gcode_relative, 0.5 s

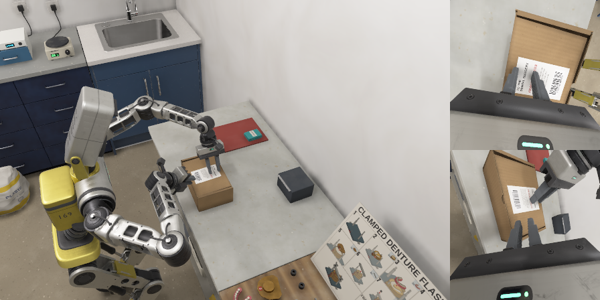R 406 -88 153, 70 35 -62, 67 -3 74, 13. L 531 -29 105, 1 -34 -94, -100 4 -3, 28. Base. Camera 139 -1063 1242, 29 67 -68, 92 -40 -1

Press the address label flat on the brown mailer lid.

T1 G91 G1 X1.5 Y-76.4 Z35.9 A0.1 B7.1 C0.0 S13.2
T2 G91 G1 X-53.0 Y2.7 Z0.5
